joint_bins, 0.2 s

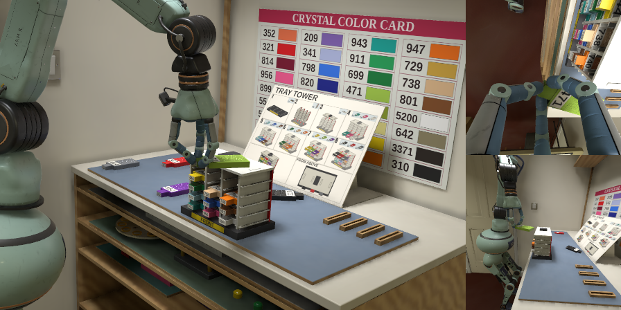R joints 59 4 113 13 57 -44, 226 -334 206, 9 0 -100, 92 -38 8, 14, tips 0 -9 141, 16 5 145, -18 6 145. Torso joints 272. Base. Camera -471 -1240 527, 64 73 -26, 76 -65 5

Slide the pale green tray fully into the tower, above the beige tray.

124 116 161 136 106 72 0 128 128 128 128 128 128 128 128 128 128 128 128 128
